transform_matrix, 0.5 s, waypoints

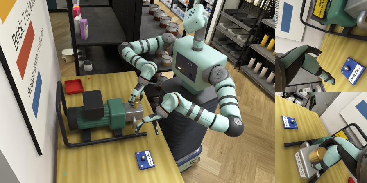R 481 30 173, 0 1 -100, 97 22 0, 50, tips 12 8 104, 21 71 105, 5 71 105. L 555 250 183, 23 30 -92, -89 44 -8, 81, tips 13 10 103, 20 -89 104, 6 -90 105. Base. Camera 982 738 963, -45 -63 -63, -85 53 7
right matrix: -0.225 0.974 -0.005 0.481 0.974 0.225 0.010 0.030 0.011 -0.003 -1.000 0.173; gripper: 0.050; thumb: 0.012 0.008 0.104; index: 0.021 0.071 0.105; middle: 0.005 0.071 0.105
left matrix: -0.387 -0.892 0.233 0.555 -0.843 0.445 0.304 0.250 -0.374 -0.079 -0.924 0.183; gripper: 0.081; thumb: 0.013 0.010 0.103; index: 0.020 -0.089 0.104; middle: 0.006 -0.090 0.105
base: 0.000 0.000 0.000

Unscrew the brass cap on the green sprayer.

right matrix: 0.445 0.896 0.004 0.482 0.895 -0.445 0.006 0.030 0.007 0.001 -1.000 0.174; gripper: 0.038; thumb: 0.012 0.015 0.104; index: 0.020 0.064 0.105; middle: 0.005 0.065 0.105
left matrix: -0.390 -0.889 0.241 0.555 -0.839 0.451 0.304 0.250 -0.379 -0.083 -0.922 0.183
